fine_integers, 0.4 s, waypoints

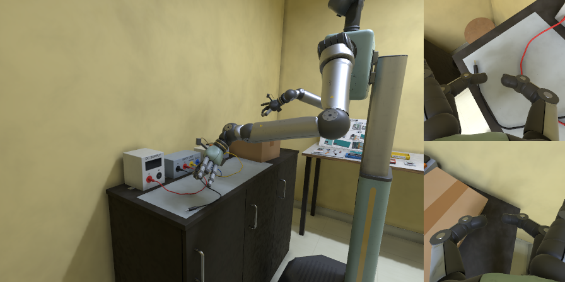R 588 -278 1138, 82 6 -57, 32 -87 37, 21, tips 0 -20 129, 23 102 129, 0 18 131, -23 103 129. L 442 638 954, 29 63 -72, 80 -58 -19, 20, tips 0 19 128, 23 -103 129, 0 -18 131, -23 -102 129. Base. Camera -95 1272 1270, 58 -79 -20, -81 -59 1
58825,-27753,113795,25405,7037,13438,2100,0,-2024,12914,2303,10237,12942,0,1846,13110,-2303,10254,12903,44188,63799,95417,-22959,-10658,-7795,1967,0,1934,12843,2303,-10251,12932,0,-1803,13064,-2303,-10239,12906,0,0,0

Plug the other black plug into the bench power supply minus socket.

58843,-27737,113806,25404,7031,13453,2157,0,-2012,12919,2303,10249,12965,0,1795,13120,-2303,10228,12932,39432,67847,91636,-21973,-13735,-6141,1982,0,1923,12848,2303,-10195,12902,0,-1794,13072,-2303,-10295,12856,-1,-4,-1
